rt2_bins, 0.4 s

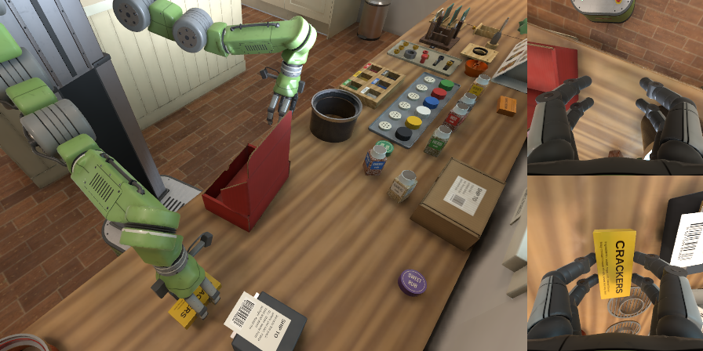R 588 -342 71, 15 -5 -99, 98 -13 16, 47, tips 18 -31 146, 18 31 146, -18 31 146, -18 -32 146. L 515 243 112, -8 -18 -98, -6 98 -17, 68, tips 18 42 146, 18 -41 147, -18 -42 147, -18 42 147. Base. Camera 813 -455 727, -29 57 -77, 89 46 0

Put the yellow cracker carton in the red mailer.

0 95 171 145 128 128 180 190 128 128 128 128 128 128 128 128 128 128 128 128 128 128 128 128 128 128 118 128 128 128 128 128 128 128 128 128 128 128 128 128 128 128
